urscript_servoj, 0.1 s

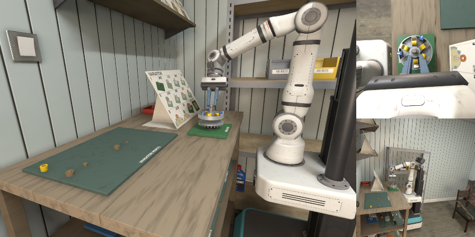R joints 8 -9 124 31 74 68, 375 66 959, -3 50 -86, 100 5 -1, 18. Torso joints 306. Base. Camera 199 888 1117, 37 -89 -26, -93 -38 -2
servoj([0.1414, -0.1582, 2.1722, 0.5401, 1.2864, 1.1874])
rq_move(214)
set_torso([0.306])
set_base([0.000, 0.000, 0.0000])

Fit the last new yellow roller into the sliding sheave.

servoj([0.0968, -0.1678, 2.0910, 0.5442, 1.3354, 1.2743])
rq_move(186)
